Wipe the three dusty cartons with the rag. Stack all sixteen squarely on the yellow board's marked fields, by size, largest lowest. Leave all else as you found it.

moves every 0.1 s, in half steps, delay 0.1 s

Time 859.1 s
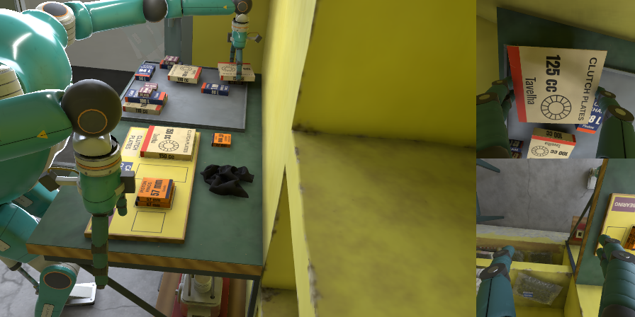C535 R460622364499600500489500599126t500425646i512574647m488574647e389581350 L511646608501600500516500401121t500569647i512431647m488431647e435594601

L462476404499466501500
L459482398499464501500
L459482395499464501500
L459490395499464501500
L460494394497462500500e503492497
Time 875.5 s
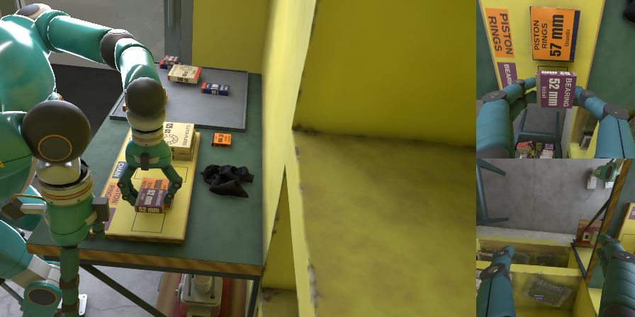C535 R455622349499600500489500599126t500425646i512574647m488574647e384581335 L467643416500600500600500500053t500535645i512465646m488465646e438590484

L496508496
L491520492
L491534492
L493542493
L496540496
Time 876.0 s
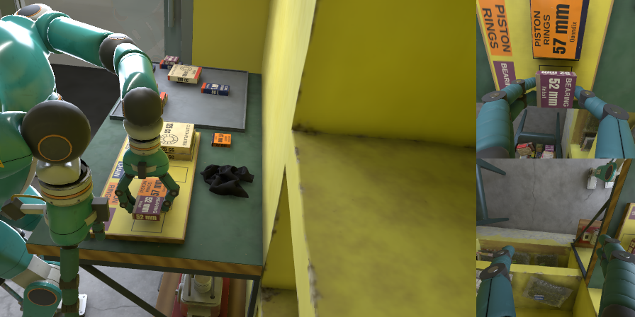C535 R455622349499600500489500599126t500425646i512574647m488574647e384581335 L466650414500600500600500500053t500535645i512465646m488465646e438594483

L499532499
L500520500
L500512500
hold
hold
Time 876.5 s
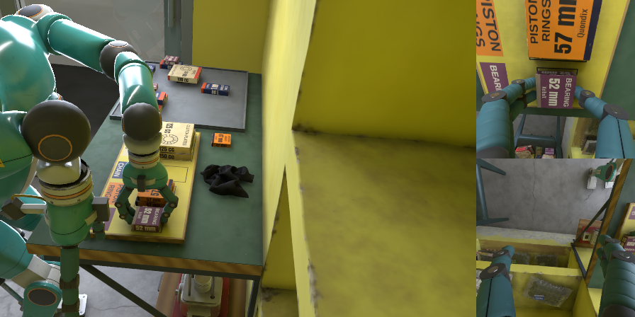C535 R455622349499600500489500599126t500425646i512574647m488574647e384581335 L465655414500600500600500500053t500535645i512465646m488465646e438597483

Lt500486497i500511498m500512498
Lt500495500i500504500m500504500
Lt500501500i500499500m500499500
Lt500502500i500498500m500498500
Lt500503500i500497500m500497500
Lt500504500i500496500m500496500
Lt500507500i500493500m500493500
Li500495500m500495500
hold
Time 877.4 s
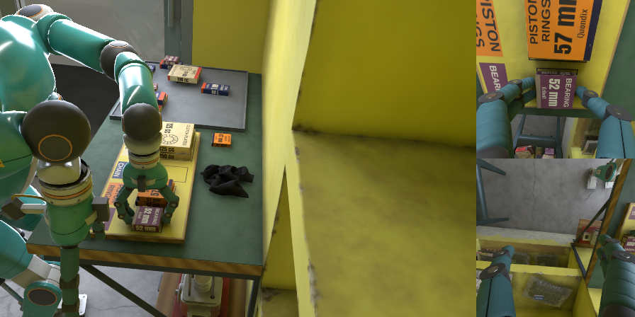C535 R455622350499600500489500599126t500425646i512574647m488574647e384581335 L465655414500600500600500500068t500543646i512458647m488458647e438597483

Lt500501500
Lm500499500
L500498500
L500496500
L500488500
L501476501
L500458508
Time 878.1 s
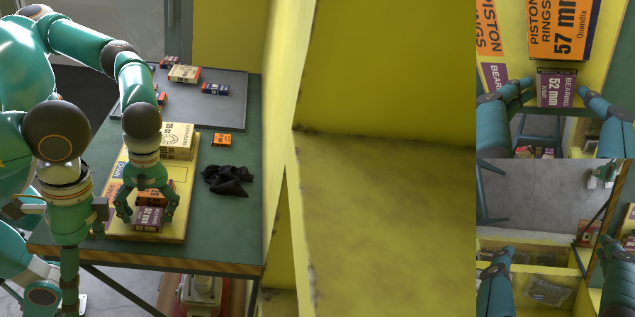C535 R455622349499600500489500599126t500425646i512574647m488574647e384581335 L465653414500600500600500500070t500544646i512458647m488457647e438596483

L498446523
L495452555
L493464589
L491478609
L491486612500502503500
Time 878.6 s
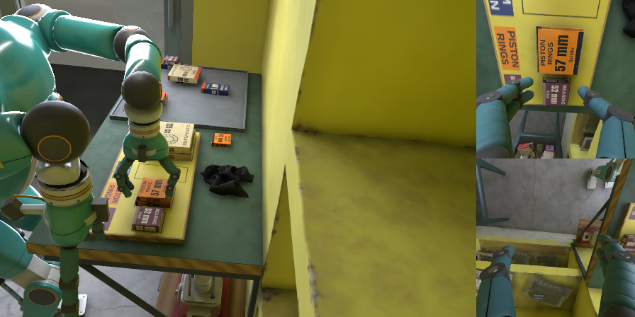C535 R455622349499600500489500599126t500425646i512574647m488574647e384581335 L464641428501600500600499500070t500544646i512458647m488457647e448590504

L491490612
L491492612
L491492612501502501500
L492492611
L491492612
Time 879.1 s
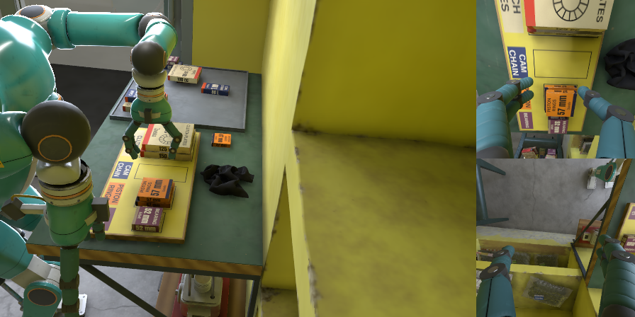C535 R455622350499600500489500599126t500425646i512574647m488574647e384581335 L462639458501600499600499498070t500544646i512458647m488457647e452591535

L491494612
L491496612
L492496611500502503500
L492496611
L491496609501502501500
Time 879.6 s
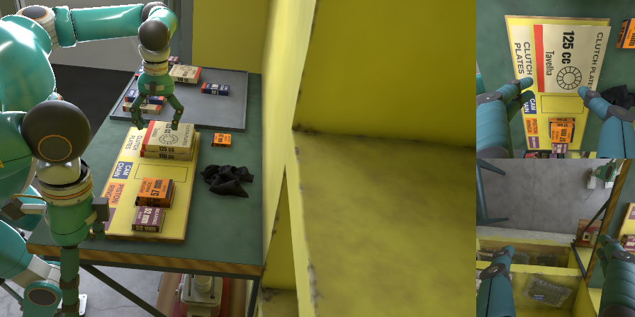C535 R455622349499600500489500599126t500425646i512574647m488574647e384581335 L460637489500600499600499497070t500544646i512458647m488457647e445592564

L491496609
L492496611501502501500
L494496612
L493496609
L491496609
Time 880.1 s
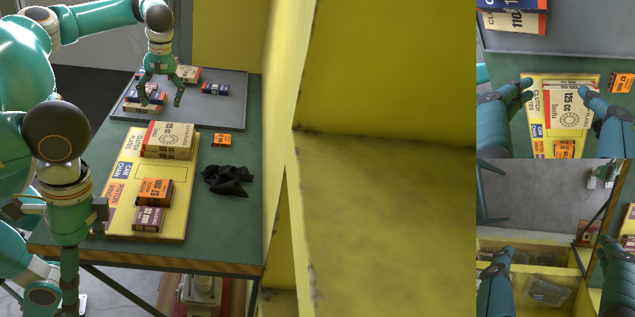C535 R455622350499600500489500599126t500425646i512574647m488574647e384581335 L457636519500600499600500496070t500544646i512458647m488457647e427591589

L492496611501502501500
L492498611
L494500612
L492502611
L492502611500502500500
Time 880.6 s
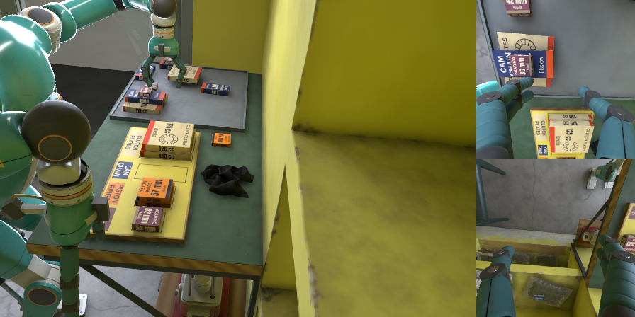C535 R455622350499600500489500599126t500425646i512574647m488574647e384581335 L455635549500600500600500495070t500544646i512458647m488457647e402587604

L492502611
L492504611
L492508611
L492508611501502499500
L492508611
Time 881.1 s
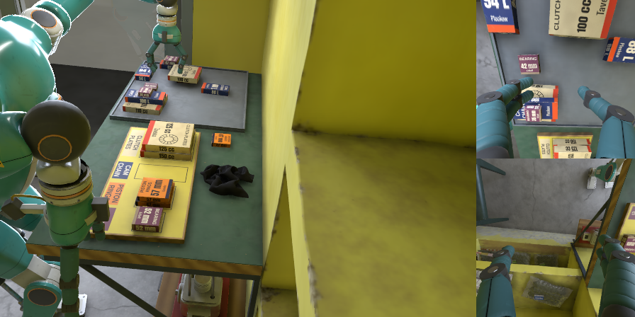C535 R455622349500600500489500599126t500425646i512574647m488574647e384581335 L452637579500600499600500494070t500544646i512458647m488457647e382580608

L491508612
L492508611
L492508611
L492510611503502500500
L492512608
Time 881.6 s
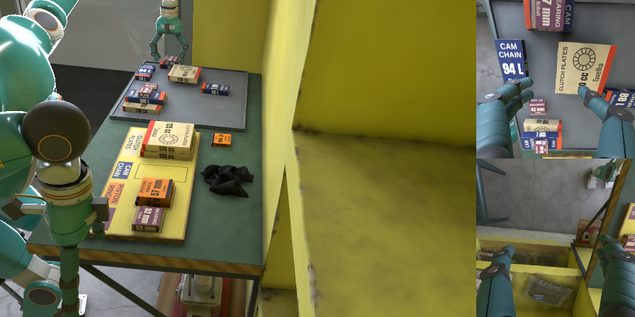C535 R455622349500600500489500599126t500425646i512574647m488574647e384581335 L450639609500600499600500493070t500544646i512458647m488457647e375576608

L493510595
L494510579500502500500
L496510557
L497508535
L499504518
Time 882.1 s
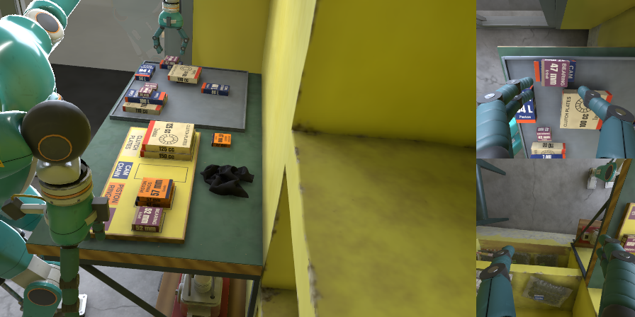C535 R455622350499600500489500599126t500425646i512574647m488574647e384581335 L448642630500600499600500491070t500544646i512458647m488457647e377579608

hold
hold
hold
hold
L500510500t500498500i500502500m500502500
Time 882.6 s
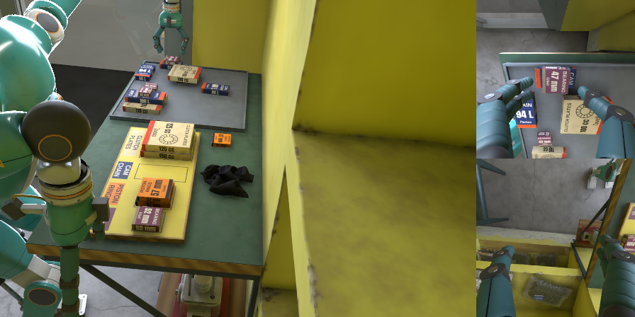C535 R455622349499600500489500599126t500425646i512574647m488574647e384581335 L448642632500600500600500491070t500544646i512458647m488457647e377579608

L501522501t500493500i500505500m500505500
L501532501t500497500i500502500m500502500
L501536501t500500499
L500530500t500502500i500498500m500499500
L500520500
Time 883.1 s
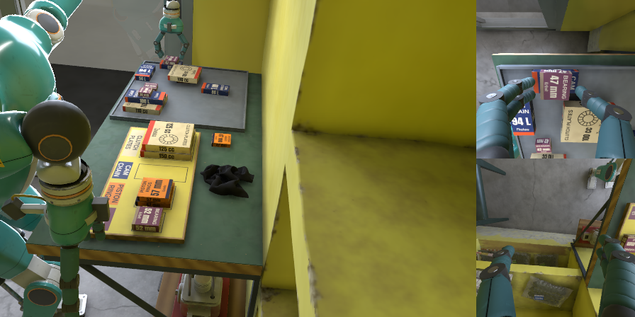C535 R455622350499600500489500599126t500425646i512574647m488574647e384581335 L448648632500600500600500491063t500540646i512460647m488460647e378580609

Li500499500
hold
hold
Lt500492500i500508500m500508500
Lt500488500i500512500m500512500
Lt500488500i500512500m500512500
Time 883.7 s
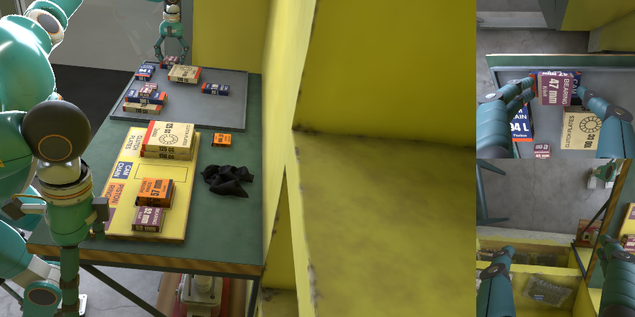C535 R455622350499600500489500599126t500425646i512574647m488574647e384581335 L448651632500600500600500491059t500539646i512462647m488462647e378581609

Lt500498500i500502500m500502500
Lt500494498i500504499m500504499
Lt500487496i500509498m500509498
Lt500483495i500512497m500513497
Li500512497
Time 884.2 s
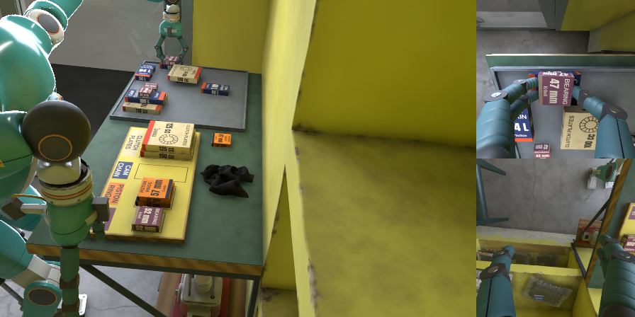C535 R455622350499600500489500599126t500425646i512574647m488574647e384581335 L448651632500600500600500491047t500532645i512468646m488468647e378581609

Lt500483496i500515497m500515497
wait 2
Li500514497
L500498500
hold
L500490500
L500478500
L500466489
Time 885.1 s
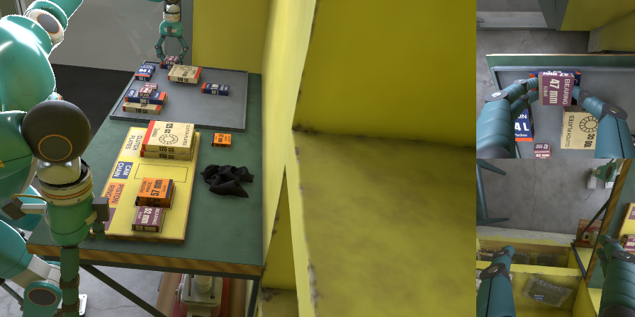C535 R455622350499600500489500599126t500425646i512574647m488574647e384581335 L448650632500600500600500491047t500532645i512468646m488469646e378581609

L502454469500498500500
L505456442
L509470412
L508484395
L508488389500498500500
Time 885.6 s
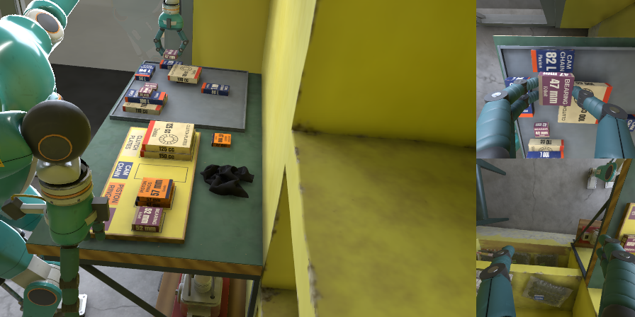C535 R455622350499600500489500599126t500425646i512574647m488574647e384581335 L450640617500600500600500492047t500532645i512468646m488469646e376577608

L508490389
L508490389
L509492391
L509492391
L508492389497498500500
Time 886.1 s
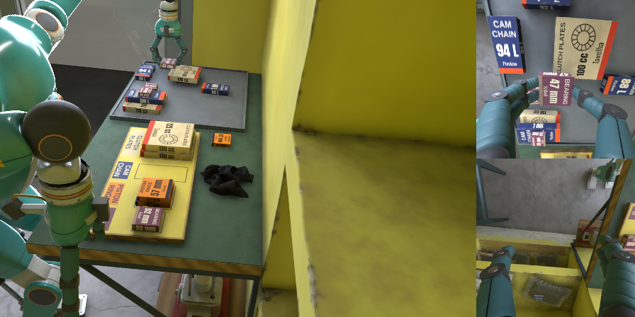C535 R455622350499600500489500599126t500425646i512574647m488574647e384581335 L452637587500600501600500493047t500532645i512468646m488469646e382580608

L509490391e559528495
L509492391
L509492391
L508496389
L508498389500498500500
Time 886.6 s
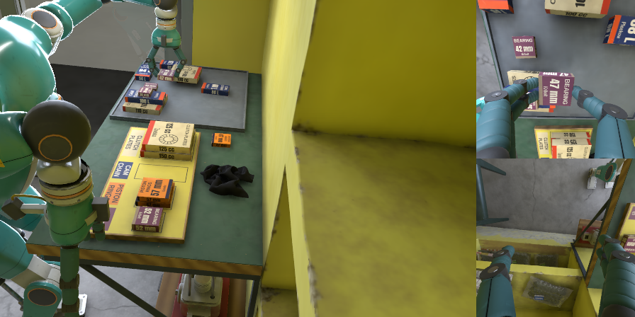C535 R455622350499600500489500599126t500425646i512574647m488574647e384581335 L455635557501600500600499494047t500532645i512468646m488469646e401589605

L507500391
L508500392e592518446
L509500391
L508500389499498501500e586504432
L508504389e578492428
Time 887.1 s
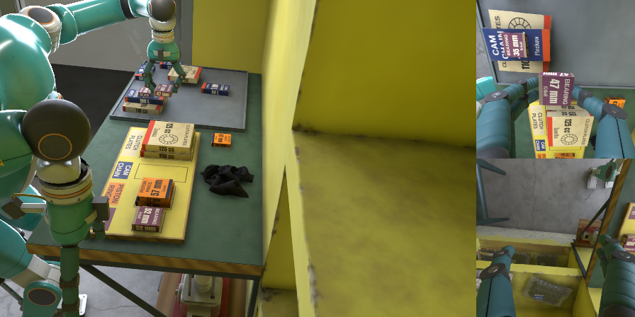C535 R455622350499600500489500599126t500425646i512574647m488574647e384580335 L457636527500600500600500495047t500532645i512468646m488469646e426594590

L509500391e574490419
L508500389e568494413
L508502389e560486410
L509502391499498499500e550474409
L508502392
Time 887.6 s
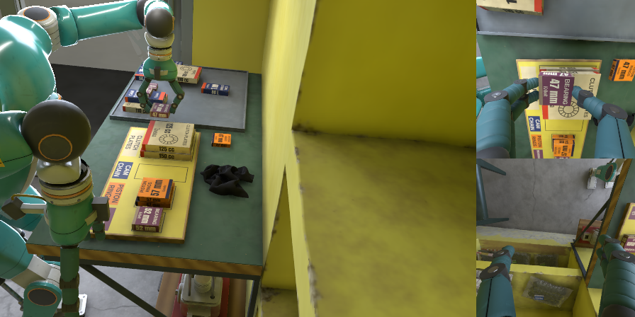C535 R455622350499600500489500599126t500425646i512574647m488574647e384581335 L459636497500600500600500496047t500532645i512468646m488469646e444590566

L507502391
L508502389
L509504391500498500500
L508504389
L509506391499498499500
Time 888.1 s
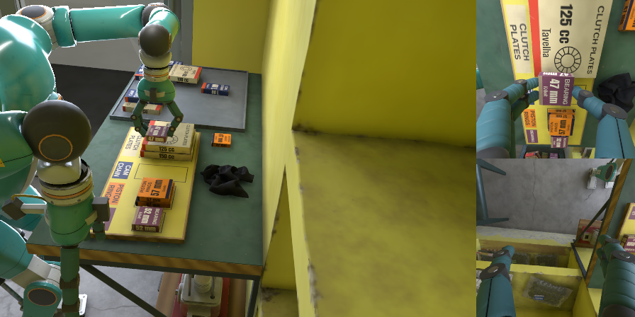C535 R455622350499600500489500599126t500425646i512574647m488574647e384581335 L462637468499600501600501498047t500532645i512468646m488469646e452589537

L509508391
L508508392
L508508389
L509508391
L509510391500498497500
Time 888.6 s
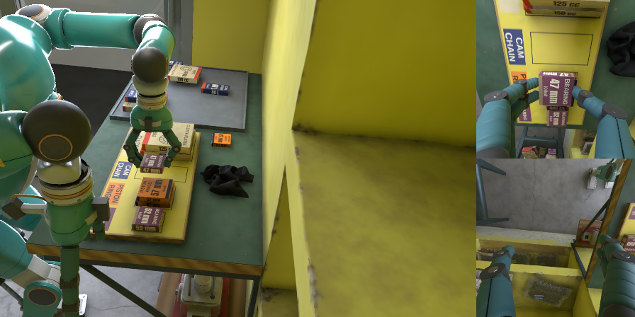C535 R455622350499600500489500599126t500425646i512574647m488574647e384581335 L464639441499600500600501499047t500532645i512468646m488469646e451589513

L510512399
L509514412
L507514435
L504516457497500497500
L505514480
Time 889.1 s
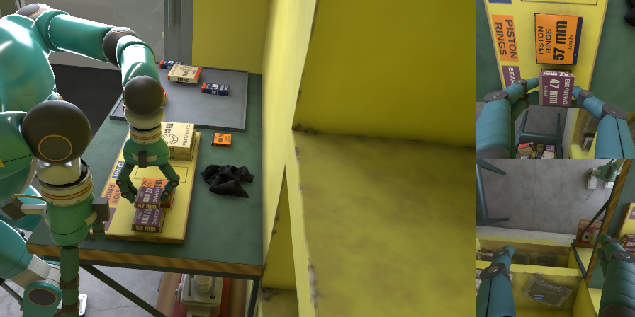C535 R455622349499600500489500599126t500425646i512574647m488574647e384581335 L466643415499600501600501500047t500532645i512468646m488469646e437590482

L503506494
L501500499
hold
hold
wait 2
L497514503
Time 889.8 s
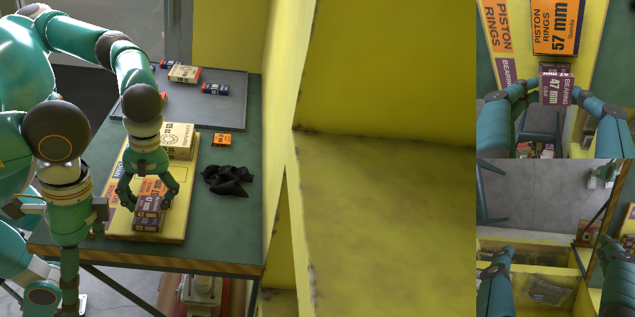C535 R455622349499600500489500599126t500425646i512574647m488574647e384581335 L466645413500600500600500500047t500532645i512468646m488469646e437591482

L496528504
L497526503
L499516501
L499508501
hold
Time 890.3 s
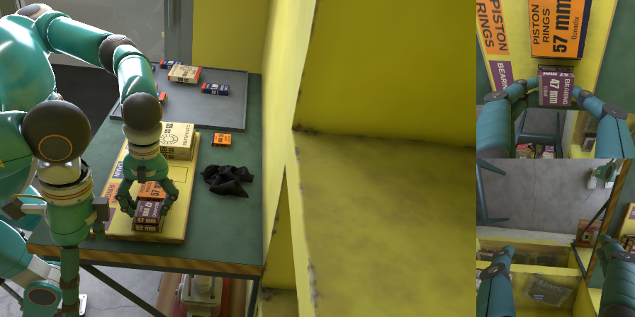C535 R455622349499600500489500599126t500425646i512574647m488574647e384581335 L466650414500600500600500500047t500532645i512468646m488469646e438593483

hold
Lt500486497i500510498m500510498
Lt500495499i500503499m500504499
L500500500t500501500i500499500m500499500
Lt500502500i500498500m500498500
Lt500503500i500497500m500497500
Lt500504500i500496500m500496500
Lt500507500i500494500m500493500
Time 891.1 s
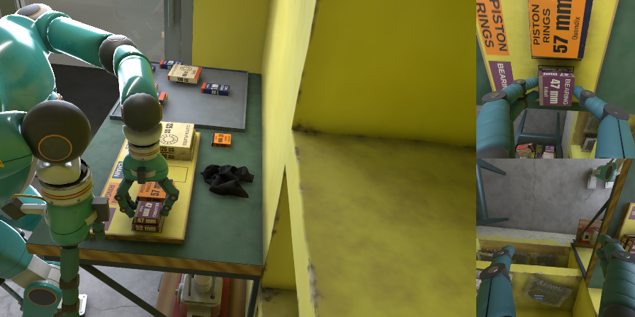C535 R455622349499600500489500599126t500425646i512574647m488574647e384581335 L466650414500600500600500500052t500536645i512466646m488466646e438593483

L500500500t500505500
hold
hold
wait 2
L500496500
L500488500
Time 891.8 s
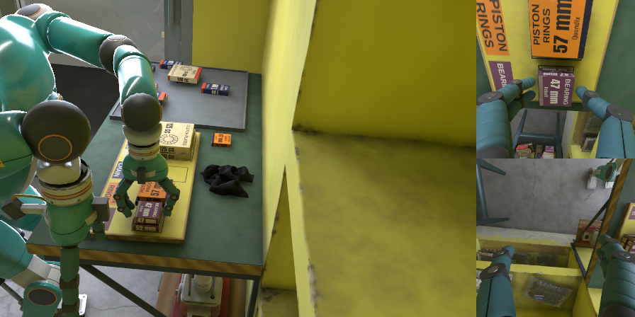C535 R455622350499600500489500599126t500425646i512574647m488574647e384581335 L466650414500600500600500500063t500541645i512461646m488460646e438593483

L499476501
L498462511
L495454528
L492462558
L486478585501498501500
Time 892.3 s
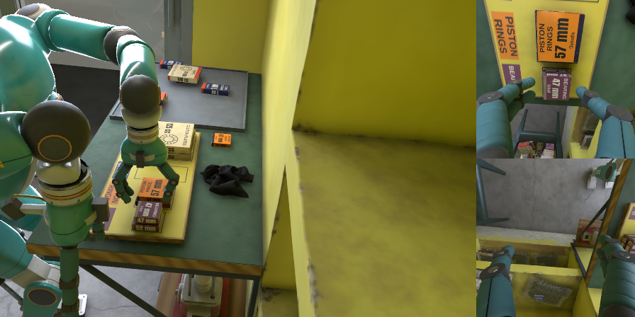C535 R455622349499600500489500599126t500425646i512574647m488574647e384581335 L465641418501600500600499499063t500541645i512461646m488460646e440589487

L483490602
L482492607
L481494611500500503500
L481496611
L481496611
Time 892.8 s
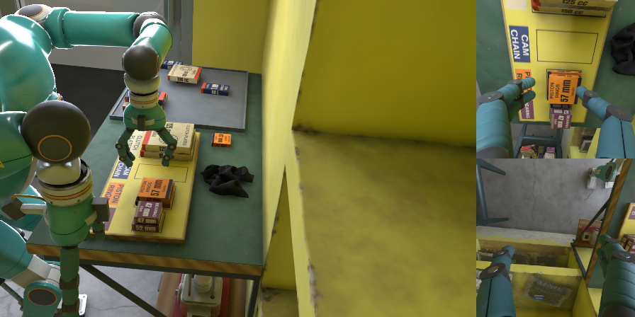C535 R455622349499600500489500599126t500425646i512574647m488574647e384581335 L460638446501600499600499500063t500541645i512461646m488460646e451588517

L481496608501498501500
L481498608
L482496609
L482496609
L482498609502498504500
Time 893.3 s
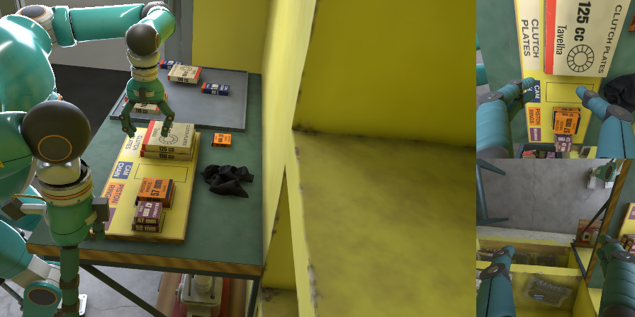C535 R455622349499600500489500599126t500425646i512574647m488574647e384581335 L455637479501600500600499501063t500541645i512461646m488460646e449589552

L483498608
L482498609
L481496608
L481498608
L482498607
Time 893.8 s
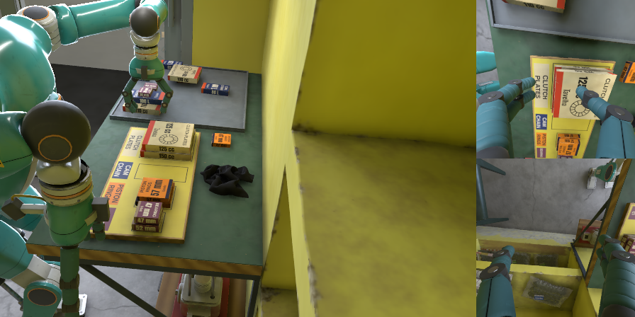C535 R455622349500600500489500599126t500425646i512574647m488574647e384581335 L449636508500600500600500502063t500541645i512461646m488460646e435589580

L483498608
L482498609500498500500
L481500608
L482500607
L483502608
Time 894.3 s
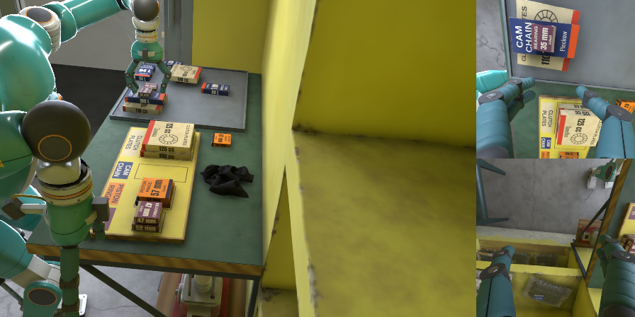C535 R455622350500600500489500599126t500425646i512574647m488574647e384581335 L445636535500600499600500503063t500541645i512461646m488460646e414587599

L483502608
L482504609
L483516605500498500500
L483532600
L486540588
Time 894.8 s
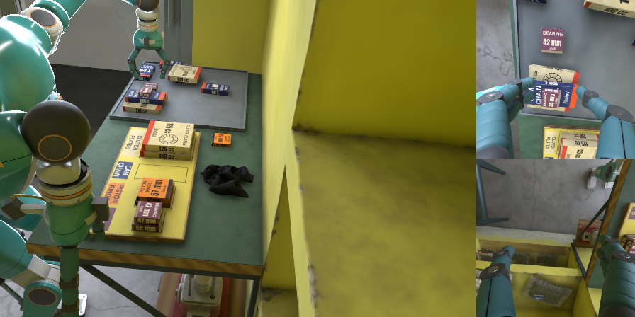C535 R455622349500600500489500599126t500425646i512574647m488574647e384581335 L439640566500600499600500504063t500541645i512461646m488460646e377576608

L488538574
L493530551
L494522533
L498514517
hold
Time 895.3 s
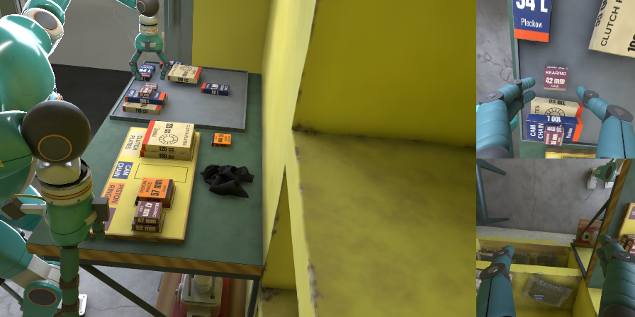C535 R455622349499600500489500599126t500425646i512574647m488574647e384581335 L437647579500600500600500504063t500541645i512461646m488460646e370572607

hold
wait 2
L500510500500502500500t500498500i500501500m500501500
L500522500500504500500t500494500i500504500m500504500
L500534500500504500500t500497500i500502500m500502500
L501538499t500500501i500500501
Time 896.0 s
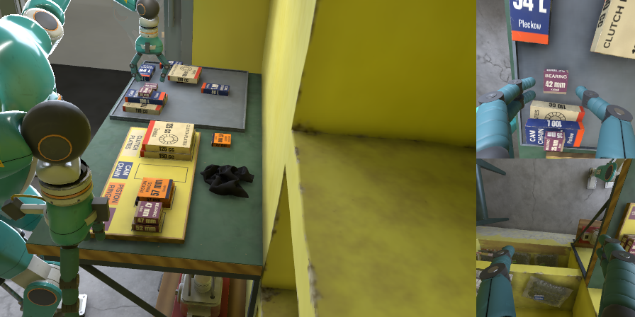C535 R455622349499600500489500599126t500425646i512574647m488574647e384581335 L437650579500600500600500502059t500538645i512462646m488462646e371573607

L500532500t500502500
L500520500i500499500
L500510500
hold
hold
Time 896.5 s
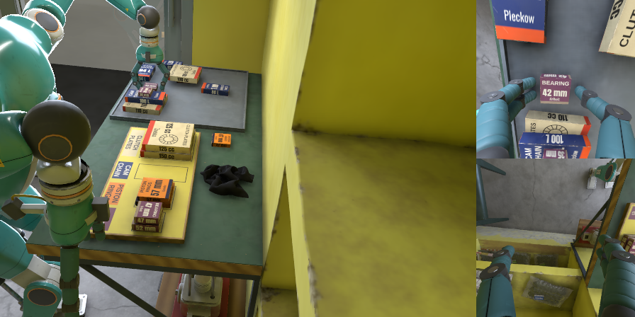C535 R455622350499600500489500599126t500425646i512574647m488574647e384581335 L437656579500600500600500501060t500539645i512462646m488462646e372575608

hold
Lt500492500i500508500m500508500
Lt500488500i500512500m500512500
Lt500488500i500512500m500512500
Lt500498500i500501500m500501500
Lt500494498i500504499m500504499
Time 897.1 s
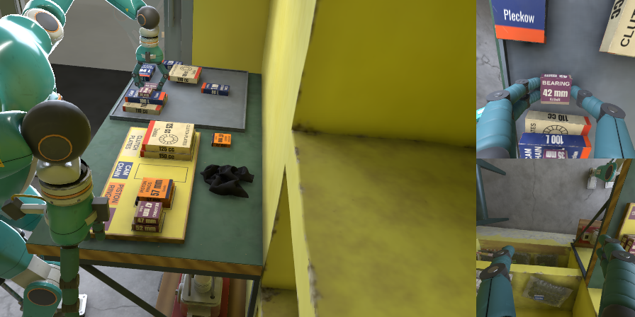C535 R455622349499600500489500599126t500425646i512574647m488574647e384581335 L437656579500600500600500501043t500531646i512470647m488471647e372575607

Lt500487496i500509498m500509498
Lt500482495i500513497m500513497
Lt500484495m500513497
L500498500t500483495i500514496m500515496
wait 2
Li500514497
hold
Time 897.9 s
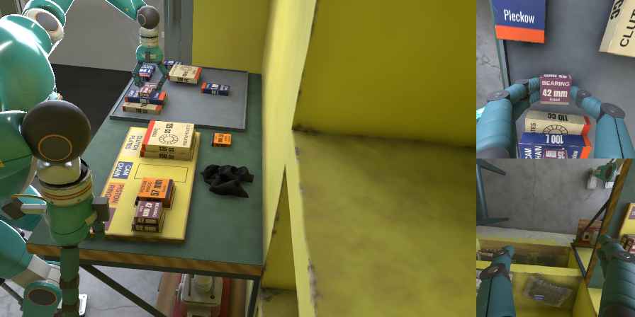C535 R455622350499600500489500599126t500425646i512574647m488574647e384581335 L437656579500600500600500501041t500529645i512471646m488471646e372575607

L500498500
L500492500
L501480499500502500500
L502464489500504500500
L505450472500508500500
L508440450500514500500
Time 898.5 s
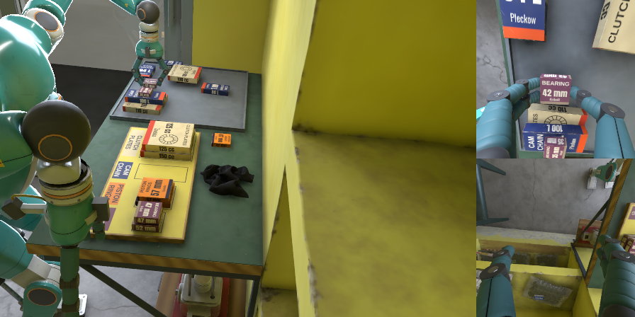C535 R455622350499600500489500599126t500425646i512574647m488574647e384581335 L438649576500600500600500498041t500529645i512471646m488471646e372574607

L512432432500518500500
L514438417500522500500
L515458405500526500500e585532497
L518476396501530501500
L518488393501530501500
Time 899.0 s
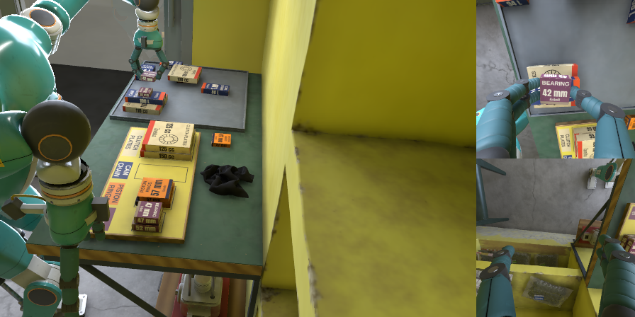C535 R455622350499600500489500599126t500425646i512574647m488574647e384581335 L441636556501600500598500479041t500529645i512471646m488471646e384579608

L518496393499530501500
L518498393497530500500
L517500392500528500500e614524440
L516502389500530500500e610514427
L519500392500530500500e601516419
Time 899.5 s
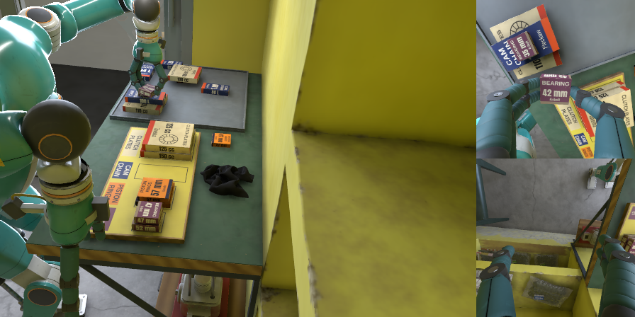C535 R455622350499600500489500599126t500425646i512574647m488574647e384581335 L447635524500600501587500450041t500529645i512471646m488471646e423589593

L518500393499528499500e588512415
L517502392499530499500
L518502391499530499500
L518504391500530500500
L519502392500530500500
